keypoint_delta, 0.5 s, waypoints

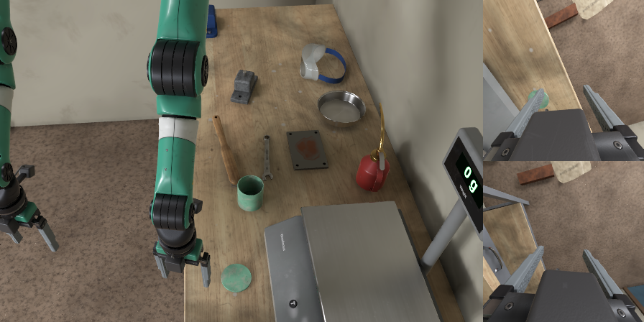R -462 868 519, 0 100 0, -97 0 23, 80. L -118 869 434, 0 100 0, -97 0 23, 80. Base. Camera 971, 0 75 66, 100 0 0

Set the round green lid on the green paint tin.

R500500500 L501500500 B542485482
